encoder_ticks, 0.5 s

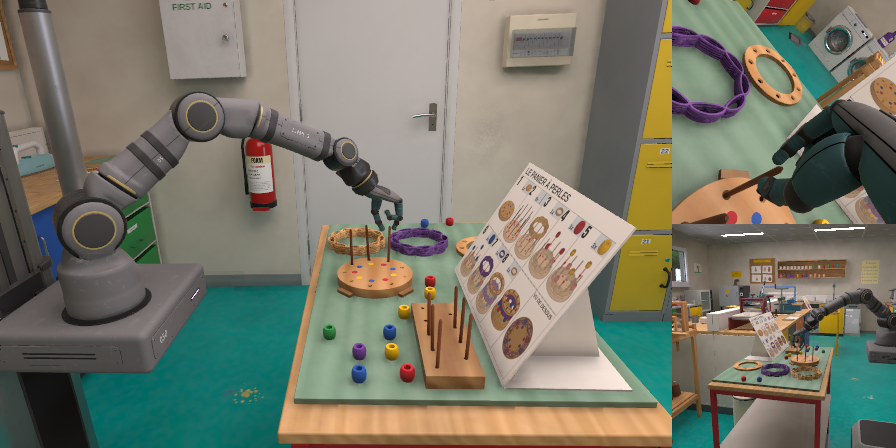R joints -39 45 -9 71 -16 28 37, 587 318 125, 3 4 -100, 98 18 4, 8, tips 13 25 104, 13 54 106, 6 37 61. Torso joints 531. Base. Camera 539 -707 495, -7 94 -33, 100 6 -3
1603,2563,1948,2853,1867,2372,2469,8,13,25,104,13,54,106,6,37,61,531,0,0,2048

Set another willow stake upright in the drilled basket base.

1741,2498,1989,2886,1906,2388,2341,8,13,26,104,13,54,106,5,37,61,531,0,0,2048
